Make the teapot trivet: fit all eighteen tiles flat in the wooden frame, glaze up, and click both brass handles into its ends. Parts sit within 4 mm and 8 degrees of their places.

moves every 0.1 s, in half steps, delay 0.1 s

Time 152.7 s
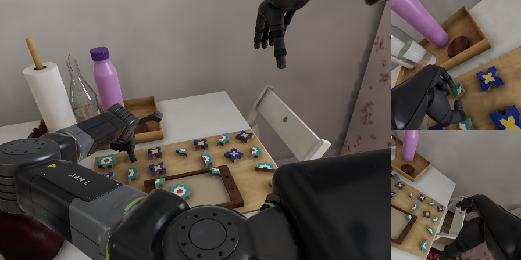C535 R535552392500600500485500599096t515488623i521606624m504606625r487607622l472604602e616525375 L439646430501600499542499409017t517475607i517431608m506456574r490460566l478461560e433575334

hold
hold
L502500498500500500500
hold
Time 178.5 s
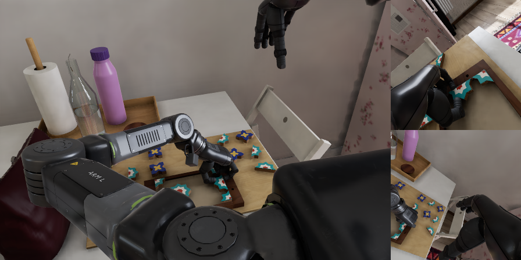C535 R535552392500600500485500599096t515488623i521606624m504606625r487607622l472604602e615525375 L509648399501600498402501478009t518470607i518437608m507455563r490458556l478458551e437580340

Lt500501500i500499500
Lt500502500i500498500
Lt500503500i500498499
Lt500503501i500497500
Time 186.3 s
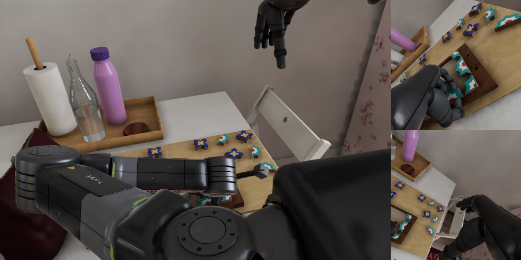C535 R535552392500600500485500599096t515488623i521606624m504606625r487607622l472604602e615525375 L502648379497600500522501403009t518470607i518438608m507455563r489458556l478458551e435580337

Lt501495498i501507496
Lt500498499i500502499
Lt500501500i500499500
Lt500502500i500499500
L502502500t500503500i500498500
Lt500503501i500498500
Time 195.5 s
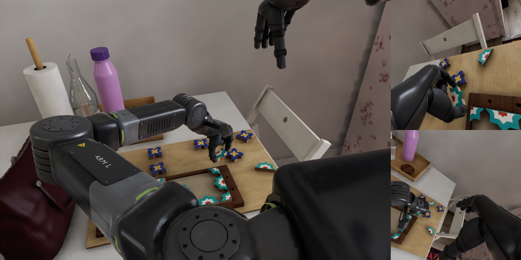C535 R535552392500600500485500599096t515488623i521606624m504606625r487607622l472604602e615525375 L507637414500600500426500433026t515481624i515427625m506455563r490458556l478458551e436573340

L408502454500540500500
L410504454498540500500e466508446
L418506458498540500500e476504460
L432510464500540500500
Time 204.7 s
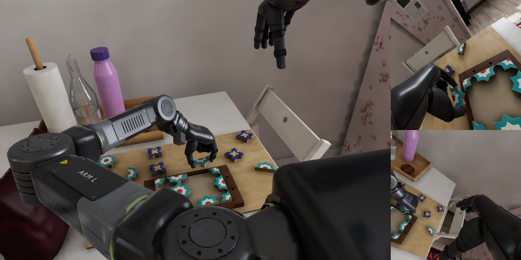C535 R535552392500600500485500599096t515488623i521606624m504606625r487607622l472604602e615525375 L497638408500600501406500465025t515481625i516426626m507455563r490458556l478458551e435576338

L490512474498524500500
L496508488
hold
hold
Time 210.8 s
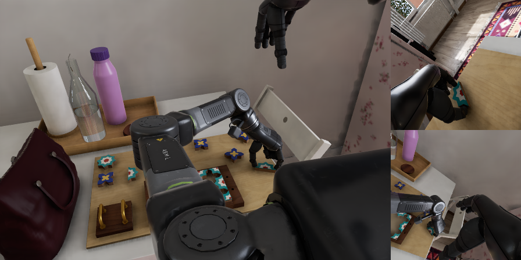C535 R536552392500600500485500599096t515488623i521606624m504606625r487607622l472604602e615525375 L545648414500600500404500526028t516483625i515423626m506456574r490460566l478461560e476586365

Lt500501500i500506500
Lt500497499i500504499m500500499
Lt500492498i501508498m500500497r500500497l501499498
Lt500489498
L500500498i501508499m500500497r500500497l501500497
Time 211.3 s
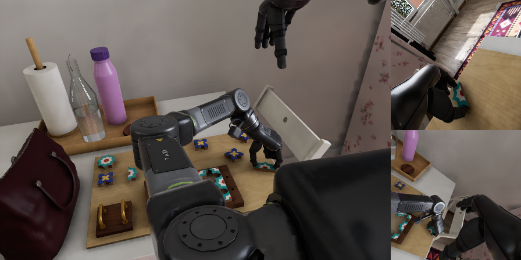C535 R536552392500600500485500599096t515488623i521606624m504606625r487607622l472604602e615525375 L545648414500600500404500526025t515482624i515426625m507456572r490460564l479461558e476586365

L502492498m500500497r500500497l501500498
L500482498t501491499m500500497l500500498
L496470496500498500500m500500497r500500497l500500498
L488464492500494500500e476472496
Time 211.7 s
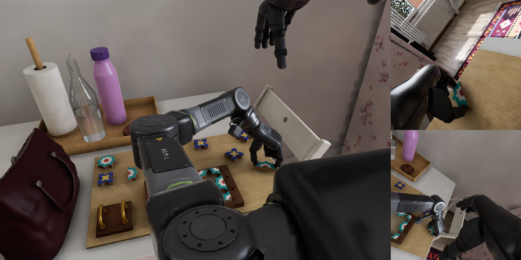C535 R536552392500600500485500599096t515488623i521606624m504606625r487607622l472604602e615525375 L545646414500600500404500526025t515481624i515426625m507456569r490460561l479460556e475585365

L472462482500490500500m500500497r500499497l500499498e452468486
L454464470500486500500e430470476
L432476456500484500500m500500497r500499498l500499498e410480460
L416488448500482500500e400484446
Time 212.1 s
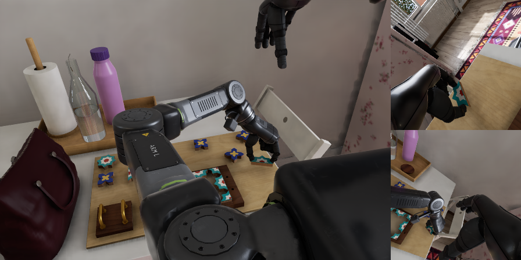C535 R536552392500600500485500599096t515488623i521606624m504606625r487607622l472604602e615526375 L539638410500600500402500519025t515481624i515426625m507456566r490459558l478459553e461579360

L410498444500482500500m500499498r500499498l500499498e402488436
L408500442500482500500e408490430
L408500442500482500500e414490424
L410502442498482500500r499499499e420492418
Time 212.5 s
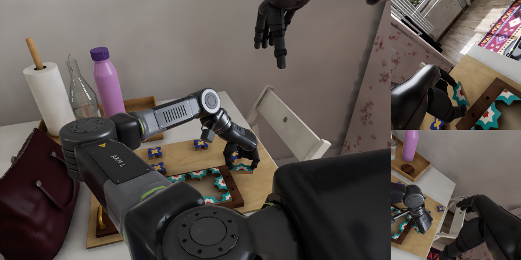C535 R535552392500600500485500599096t515488623i521606624m504606625r487607622l472604602e616525375 L520637399500600501400500506025t515481624i515426625m507455563r490458556l478458551e442577346

L410502444498484500500e428492416
L410502444498484500500e434492410
L410500444500484500500e442490408
L414502444500484500500e450490406
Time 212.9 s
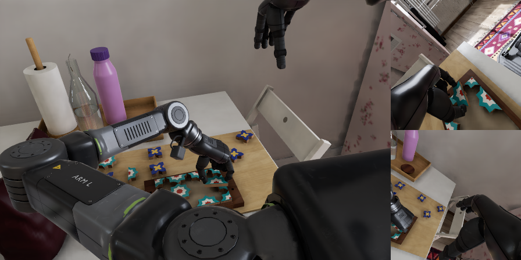C535 R535552392500600500485500599096t515488623i521606624m504606625r487607622l472604602e615526375 L504637389500600500400500496025t515481624i515426625m507455563r489457556l478458551e431576332

L422506450500482500500e458490410
L434510456498482500500
L454512470498486502500
L472512480498490502500
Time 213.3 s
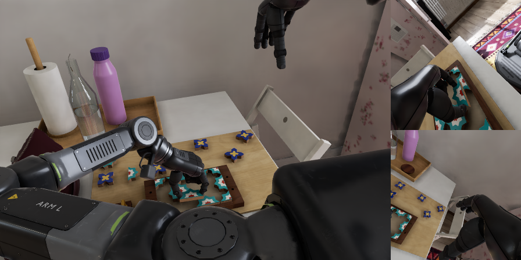C535 R535552392500600500485500599096t515488623i521606624m504606625r487607622l472604602e616526375 L486638378500600500402500482025t515481624i515426625m507455563r489457556l478458551e422575312

L488508490500494500500
hold
hold
hold
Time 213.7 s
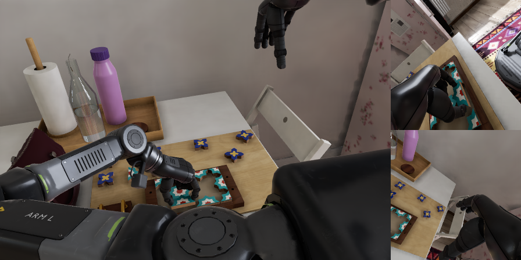C535 R535552392500600500485500599096t515488623i521606624m504606625r487607622l472604602e616526375 L484640376500600500402500478025t515481624i515426625m507455563r489457556l478458551e421575309

hold
L500508500498500500500
L500516502498498498500
L502522500
L502520500
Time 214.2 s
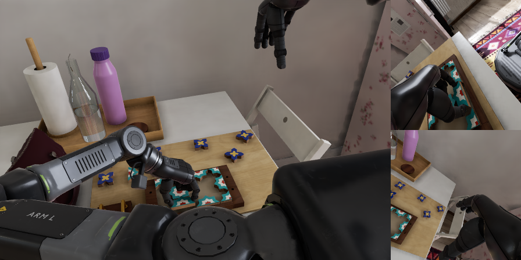C535 R535552392500600500485500599096t515488623i521606624m504606625r487607622l472604602e616526375 L484642376501600499403501478025t515481624i515426625m507455563r489457556l478458551e422576310

L502516498
L502510498
L502508498
L502506498
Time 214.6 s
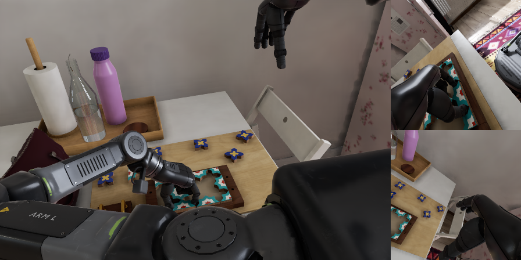C535 R535552392500600500485500599096t515488623i521606624m504606625r487607622l472604602e616526375 L484644376501600499403501478025t515481624i515426625m507455563r489457556l478458551e422577310

hold
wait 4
L504500500
hold
hold
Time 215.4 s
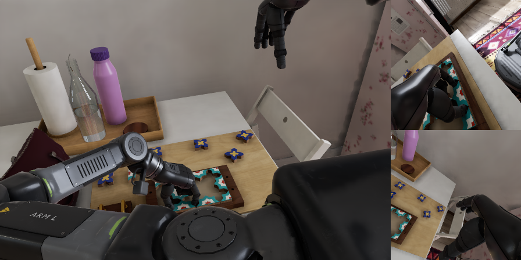C535 R535552392500600500485500599096t515488623i521606624m504606625r487607622l472604602e616526375 L484645376501600499403501478025t515481624i515426625m507455563r489457556l478458551e422577311

L502500498
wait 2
Lt501496499i500505499
Lt500499500i500501500
Lt500501500i500499500
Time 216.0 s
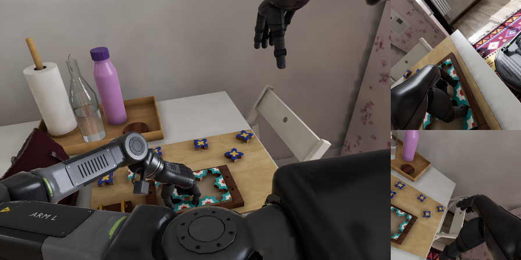C535 R535552392500600500485500599096t515488623i521606624m504606625r487607622l472604602e616526375 L484645376501600499403501478026t516481624i515426625m507455563r489457556l478458551e422577310

Lt500501500i501498500
Lt500502500i500498500
Lt500502500i500498500
Lm500500501r500500501
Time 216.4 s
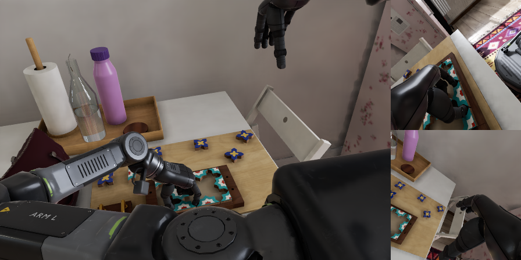C535 R535552392500600500485500599096t515488623i521606624m504606625r487607622l472604602e616526375 L484645376501600499403501478029t515483624i515423626m507455563r489457556l478458551e422577310

Lm500501505r501503503l500500503
L502494498m500502507r500502506l500501504
L502484498m500501507r500501504l501502506
L498474502500494500500m500500506r500500503l501501503
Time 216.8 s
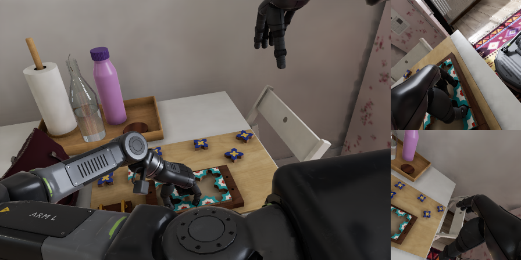C535 R535552392500600500485500599096t515488623i521606624m504606625r487607622l472604602e616526375 L484643376501600499403501478030t515484624i515422626m507457570r490460561l478460555e422576310

L494468506500482500500r500499504l500500502
L484474514500470500500l500500502
L474486524500464500500r500500502
L466498532500460500500r500500502
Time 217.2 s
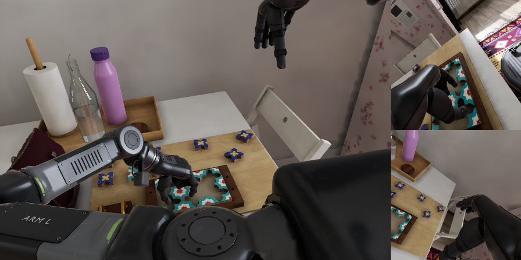C535 R535552392500600500485500599096t515488623i521606624m504606625r487607622l472604602e616526375 L482638378501600499407501464030t515484624i515422626m507457574r490459564l478460558e421575308

L460502536500458502500
L460502538500458502500r500500501l501501501
L460500538502458502500e498488494
L460500538502458502500
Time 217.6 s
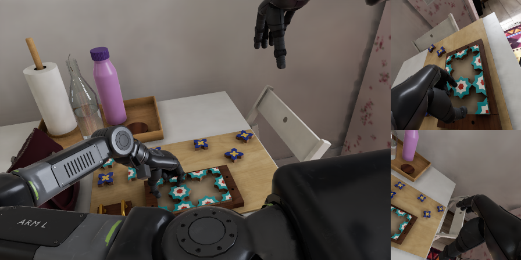C535 R535552392500600500485500599096t515488623i521606624m504606625r487607622l472604602e616526375 L472639387501600499423500436030t515484624i515422626m507457574r490459566l479461559e420574305

L458500538502458502500
L458500538500458500500
L460500536500460500500
L460500538500460502500
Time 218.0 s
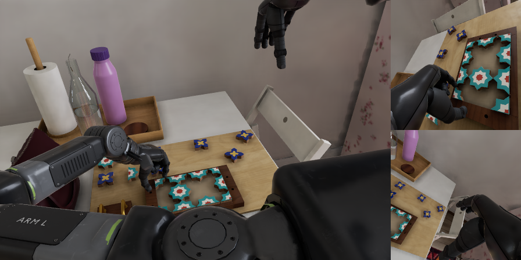C535 R535552392500600500485500599096t515488623i521606624m504606625r487607622l472604602e616526375 L465638394501600500442500419030t515484624i515422626m507457574r490459566l479461559e420573305

L460500538500458502500
L460500538502458502500
L460500536502458502500
L460500536500458502500
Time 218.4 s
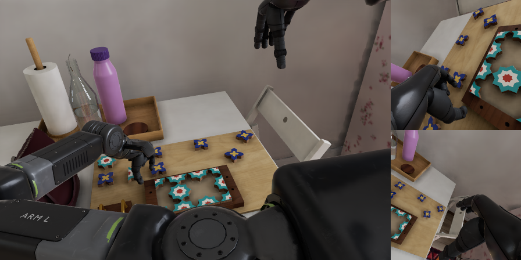C535 R535552392500600500485500599096t515488623i521606624m504606625r487607622l472604602e616526375 L455638403500600500471500404030t515484624i515422626m507457574r490459566l479461559e421573308

L460500538500458500500
L462504536500458500500
L466512530500458502500e508498526
L476516522500462502500
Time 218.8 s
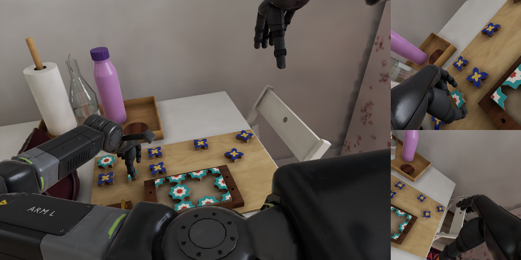C535 R535552392500600500485500599096t515488623i521606624m504606625r487607622l472604602e616526375 L448639409501600500496500400030t515484624i515422626m507457574r490459566l479461559e422573312

L484518516502468502500
L492514508502478500500
hold
hold
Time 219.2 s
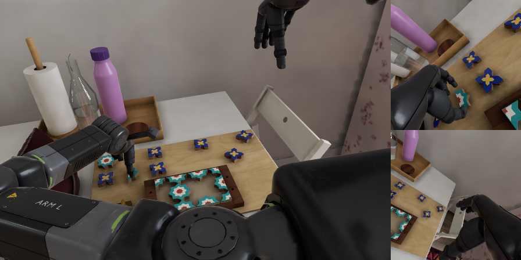C535 R535552392500600500485500599096t515488623i521606624m504606625r487607622l472604602e616525375 L444642412500600500516500401030t515484624i515422626m507457574r490459566l479461559e423574316

L504500498500500502500
hold
hold
L502514500t500502500i500498500
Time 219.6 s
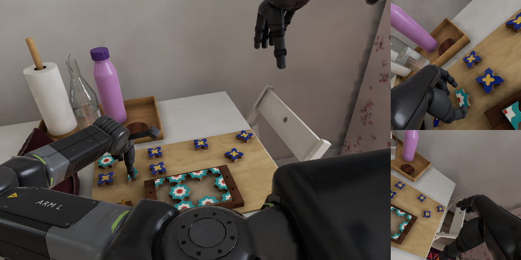C535 R535552392500600500485500599096t515488623i521606624m504606625r487607622l472604602e616525375 L444642412500600500517500401030t515484624i515422626m507457574r490459566l479461559e423574316

L502526500
L502532498
L502526498
L502516498
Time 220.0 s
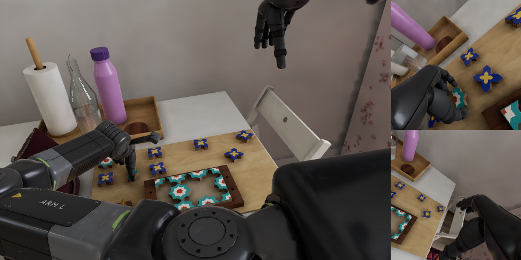C535 R535552392500600500485500599096t515488623i521606624m504606625r487607622l472604602e616525375 L444647412500600500516500401032t515486624i515421626m507457574r490459566l479461559e424576317

L502506498500500500500
hold
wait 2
Lt500495500i500505500
hold
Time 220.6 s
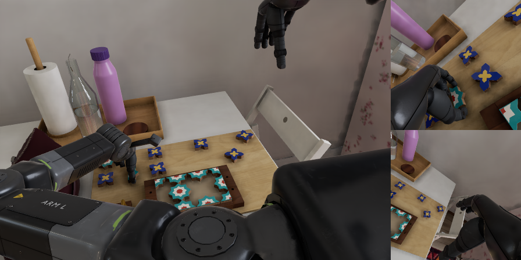C535 R535552392500600500485500599096t515488623i521606624m504606625r487607622l472604602e616525375 L444648412500600500516500401032t515486624i515421626m507457574r490459566l479461559e424576317

Lt500495500i500505500
Lt500496500i500505500
Lt500498500i500503500
Lt500494499i501507499m500500498r500500498l500500498
Lt500492499i501509498m500500497r500500497
Lt500490499i501510498m500500497r500500497l501500497
L502496500m500500497r500500497
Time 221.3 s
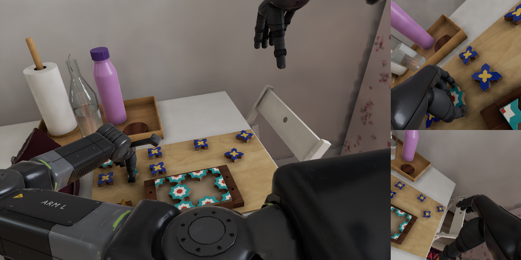C535 R535552392500600500485500599096t515488623i521606624m504606625r487607622l472604602e616525375 L444648412500600500516500401025t515482624i515426625m507457571r490459564l479461558e424576317

L502486500m500500497r500500497l501499497
L504476498m500500497r500500497
L506466494
L516462482500498500500m500500497r500499497l500500498
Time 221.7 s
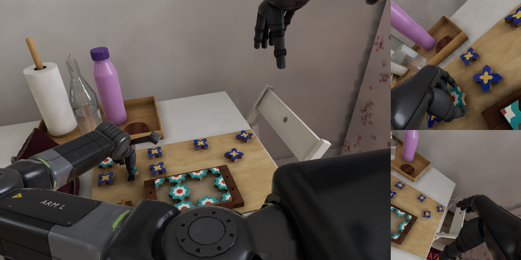C535 R535552392500600500485500599096t515488623i521606624m504606625r487607622l472604602e616525375 L444645412500600500517500401025t515481625i515427625m507457568r490460560l479460554e423575316

L530460470
L546470452500498500500m500500497r500499497l500500498
L560480438500498500500e490490468
L566494428500496500500e492490472
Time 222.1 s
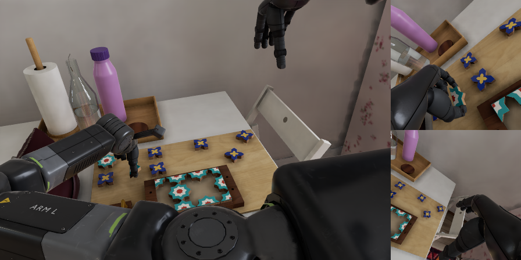C535 R535552392500600500485500599096t515488623i521606624m504606625r487607622l472604602e616525375 L450638407500600500518500402025t515481625i515427625m507456565r490459558l479460552e422573312

L570500426m500499499r499499499l500499499
L564504432498496500500
L558508440
L546512454500498500500
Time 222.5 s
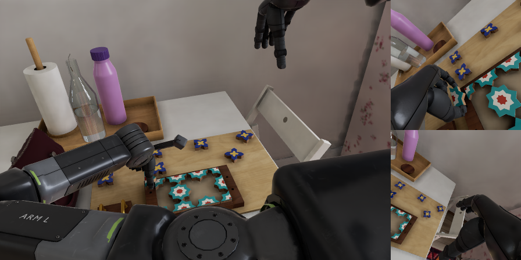C535 R535552392500600500485500599096t515488623i521606624m504606625r487607622l472604602e616526375 L464637391500600500521500402025t515481625i515427625m507456563r490458556l478459551e420573306

L532514468500498500500
L518512480
L510506492
hold
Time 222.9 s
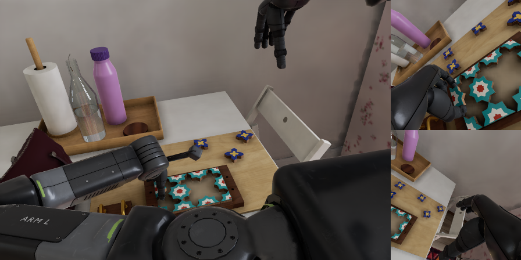C535 R535552392500600500485500599096t515488623i521606624m504606625r487607622l472604602e616526375 L469639386500600500522500402025t515481625i515427625m507456563r490458556l478459551e420574306

hold
hold
L502508500498498500500
L502516500496498500500
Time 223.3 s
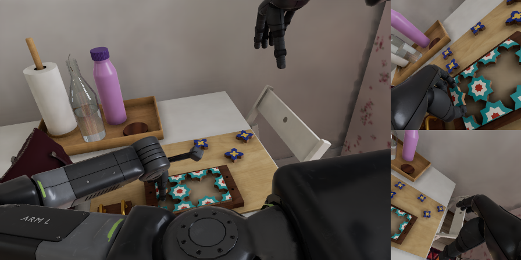C535 R535552392500600500485500599096t515488623i521606624m504606625r487607622l472604602e616526375 L470640386500600500522500402025t515481625i515427625m507456563r490458556l478459551e420574306

L502520498496498500500
L502518498
L502514498
L500512498t502491499m500499499r500499499l500499500
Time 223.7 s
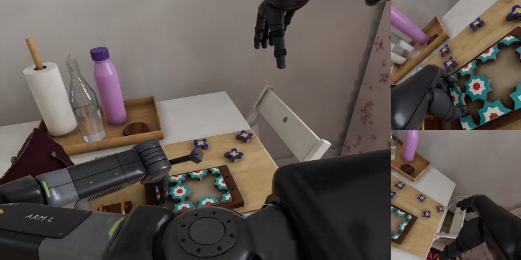C535 R535552392500600500485500599096t515488623i521606624m504606625r487607622l472604602e616526375 L470643386500600498523498403025t515481625i515427625m507456563r490458556l478459551e421575308

L500508498
L502506498
hold
L502502500t500490498i500508499
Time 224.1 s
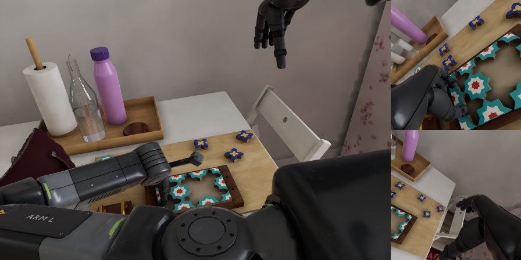C535 R535552392500600500485500599096t515488623i521606624m504606625r487607622l472604602e616526375 L470645386500600498523498403026t516482625i515427625m507455562r490457556l478458551e421576308

hold
hold
hold
Lt500496499i501505499
Lt500501500i501500500
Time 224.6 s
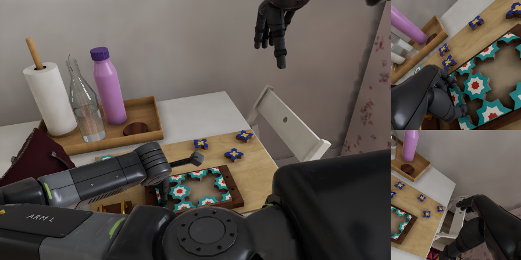C535 R535552392500600500485500599096t515488623i521606624m504606625r487607622l472604602e616526375 L470645386500600498523498403026t516481624i515426625m507455562r490457556l478458551e421576308

Li500499500
Lt500501500i500498500
Lt500502500i499498500
Lt500502500i500497500
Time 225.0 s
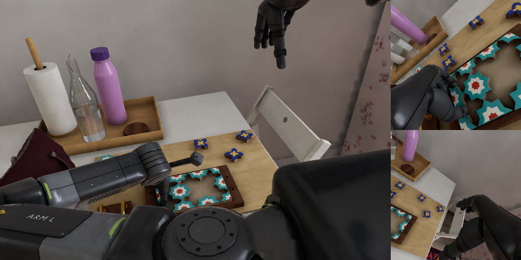C535 R535552392500600500485500599096t515488623i521606624m504606625r487607622l472604602e616526375 L469645386500600498523498403028t516483624i515424625m507455562r490457556l478458551e421576308

Lm500500501r500501501l500500501
Lm500501505r500502504l501502503
L502494498t499500500m500501506l501503504
L502484498m500500506r500501506l500501503
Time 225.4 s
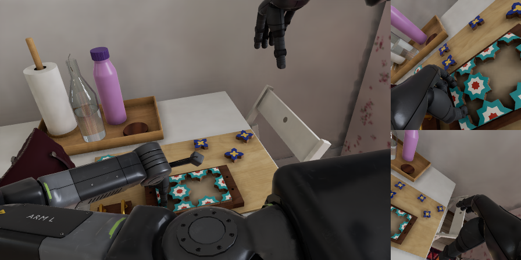C535 R535552392500600500485500599096t515488623i521606624m504606625r487607622l472604602e616526375 L469645386500600498523498403031t516484624i515422625m507455564r490458557l478459552e421576308

L496474502500494500500i500501500m500500506r500501505l500500502
L488470510500484500500m500501505r500500504l500500502
L470474526500474500500m500501504r500500502
L450486544502468500500r500500502l501500502
